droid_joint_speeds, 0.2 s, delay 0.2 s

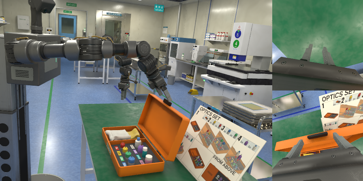R joints 98 19 -96 49 -59 0 -76, 805 -213 306, 54 18 -82, 31 -95 0, 101. L joints 101 30 -125 87 -61 11 -51, 573 291 132, 0 0 -100, -32 -95 0, 35. Torso joints 790. Base. Camera 625 -1332 607, 2 97 -25, 100 0 9

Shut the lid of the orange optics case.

[-0.07, -0.16, -0.07, -0.33, 0.10, 0.12, -0.12, 0.08, 0.00, 0.00, 0.00, 0.00, 0.00, 0.00, 0.00, 0.69, 0.000, 0.000, 0.000, 0.00]
